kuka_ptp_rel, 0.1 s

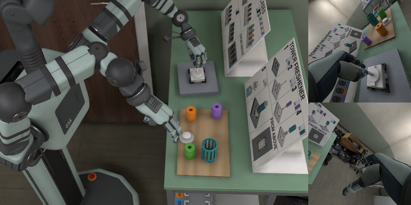R joints 162 7 58 90 69 -34 -6, 473 -58 1288, 0 0 -100, 99 -15 0, 81, tips 13 -10 103, 18 89 104, 3 90 105, -11 90 102. L joints 140 47 -52 90 -62 -22 -67, 399 498 955, 14 -10 -99, -84 52 -17, 5, tips 14 -29 104, 18 -46 105, 3 -48 105, -11 -41 102. Torso joints 764. Base. Camera 733 -627 2165, -28 57 -78, 93 36 -7

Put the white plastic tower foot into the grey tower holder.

L: PTP_REL {A1 3.35, A2 -3.59, A3 -1.68, A4 3.43, A5 1.86, A6 1.23, A7 2.26}
L: GRIP(24.3)
L: SET_thumb({thumb_x -0.5, thumb_y 4.3, thumb_z -0.2})
L: SET_index({index_x 0.0, index_y -6.3, index_z -0.5})
L: SET_middle({middle_x 0.0, middle_y -3.7, middle_z -0.5})
L: SET_ring({ring_x 0.0, ring_y -6.4, ring_z 0.5})
